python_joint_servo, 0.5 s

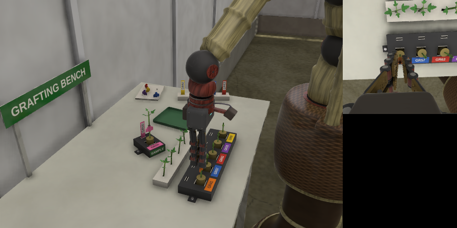R joints -72 22 27 86 0 45 55, 214 580 111, 0 0 -100, 30 -95 0, 9. Torso joints 247. Base. Camera -208 1210 669, 56 -68 -48, -77 -63 -1
arm.servo_j([-1.262, 0.379, 0.469, 1.502, 0.004, 0.785, 0.955])
arm.gripper.move(0.009)
torso.move(0.247)
base.move(0.000, 0.000, 0.000)

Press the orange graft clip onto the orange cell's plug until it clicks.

arm.servo_j([-1.262, 0.381, 0.470, 1.501, 0.004, 0.784, 0.954])
arm.gripper.move(0.024)
